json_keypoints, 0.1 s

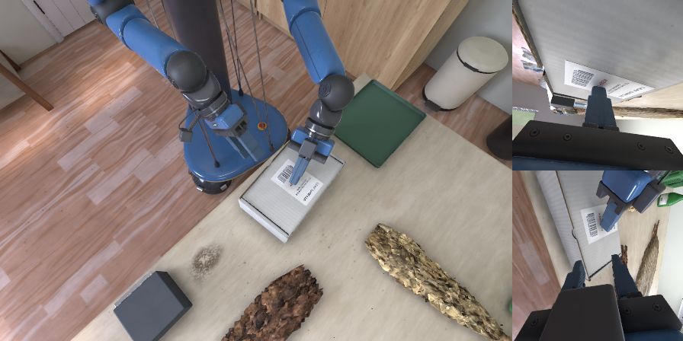R 455 -132 887, 68 21 -70, 67 21 71, 45. L 548 -63 823, 32 -62 -72, 89 46 0, 0. Base. Camera 700 -264 1440, -33 19 -92, 54 84 -2
{"right": {"points": [374.1, -157.4, 971.5, 433.6, -138.5, 864.0, 477.1, -125.2, 909.8]}, "left": {"points": [509.5, 11.1, 908.7, 557.2, -58.3, 822.6, 539.5, -67.5, 822.6]}, "base": [0.0, 0.0, 0.000]}

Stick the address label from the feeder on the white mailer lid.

{"right": {"points": [366.5, -174.7, 991.4, 414.8, -159.5, 872.2, 480.5, -139.4, 941.1]}, "left": {"points": [508.1, 11.3, 902.2, 555.8, -58.1, 816.0, 537.6, -67.6, 816.0]}, "base": [0.0, 0.1, 0.000]}
